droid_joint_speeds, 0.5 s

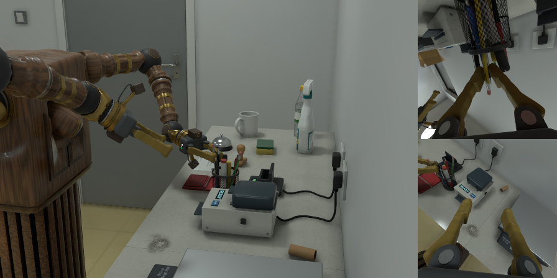R joints 128 44 57 143 42 53 93, 432 -89 276, 71 38 -59, 48 -88 0, 60. L joints 95 65 42 118 -71 38 -28, 499 219 137, 80 -59 -14, 58 81 -6, 7. Torso joints 505. Camera 776 -1144 655, -20 93 -32, 98 21 -1

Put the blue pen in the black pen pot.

[0.00, 0.00, 0.00, 0.00, 0.00, 0.00, 0.00, 0.40, -0.01, 0.00, 0.00, -0.01, -0.02, 0.01, 0.02, 0.84, 0.000]
